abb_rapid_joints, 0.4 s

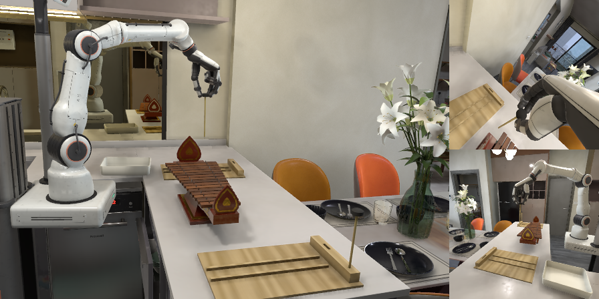R joints -39 4 81 -31 67 2, 552 372 430, 4 3 -100, 93 37 5, 24, tips 21 43 177, 33 88 178, 9 88 178, -14 58 85, -31 57 77. Torso joints 585. Base. Camera 444 -1320 589, 12 96 -24, 99 -11 5
MoveAbsJ [-38.9,4.0,81.1,-30.9,67.0,2.4], vmax, fine, tool0;
g_MoveTo 24.0;
Set_thumb [21.4,42.6,176.6];
Set_index [33.3,87.9,178.0];
Set_middle [8.7,87.7,177.8];
Set_ring [-14.4,58.1,85.3];
Set_little [-30.8,57.4,77.0];
Set_torso [585.4];
Set_base [0.0,0.0,0.0];

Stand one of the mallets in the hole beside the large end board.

MoveAbsJ [-39.7,-6.0,91.4,-30.3,67.5,1.2], vmax, fine, tool0;
g_MoveTo 9.0;
Set_thumb [21.4,47.2,175.7];
Set_index [32.9,85.5,177.3];
Set_middle [8.7,85.5,177.0];
Set_ring [-14.6,58.4,85.2];
Set_little [-30.2,57.4,76.8];
Set_base [0.0,-0.1,0.0];
